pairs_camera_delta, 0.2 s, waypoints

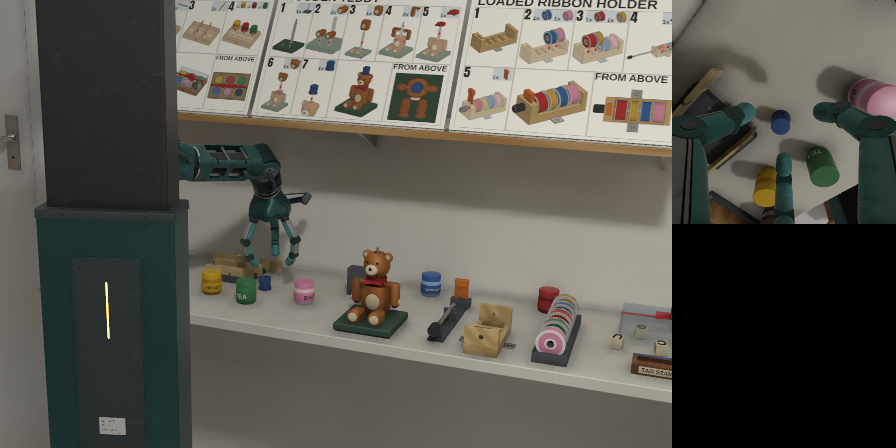R -140 73 2010, 5 96 29, -4 29 -96, 68, tips 0 -42 152, 37 21 152, -37 21 153. Base. Camera 641, 2 -97 -24

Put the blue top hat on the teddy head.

position x=-15 y=+20 z=+2 rotation rx=-2.1 ry=-0.5 rz=+4.0 grip=+1 thumb thumb_x=+0 thumb_y=+0 thumb_z=+0 index index_x=+1 index_y=+1 index_z=+0 middle middle_x=+0 middle_y=+0 middle_z=+0 | base forward=+0 left=+0 turn_left=+0.0
